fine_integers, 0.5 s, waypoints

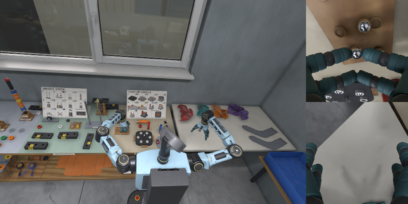R 378 -381 207, -1 0 -100, 65 76 -1, 112, tips 19 -66 131, 19 66 131, -19 66 131, -19 -66 131. L 556 249 21, -7 -24 -97, 97 -26 0, 12, tips 19 14 109, 19 -15 109, -19 -6 108, -19 7 108. Base. Camera -457 186 1236, 76 -12 -64, -7 -99 10
37810,-38136,20698,-10786,-29457,70,11170,1858,-6591,13113,1857,6576,13119,-1857,6576,13119,-1857,-6580,13117,55640,24900,2150,23643,18086,-2976,1197,1855,1350,10864,1857,-1466,10886,-1857,-633,10847,-1857,674,10817,0,0,0

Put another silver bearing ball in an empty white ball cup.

37813,-38195,20670,-10787,-29457,76,11170,1858,-6583,13116,1857,6567,13122,-1857,6567,13122,-1857,-6567,13122,55191,16866,5091,18125,23161,-2269,0,1854,1225,10789,1857,-1207,10716,-1857,-480,10757,-1857,523,10727,1,26,0
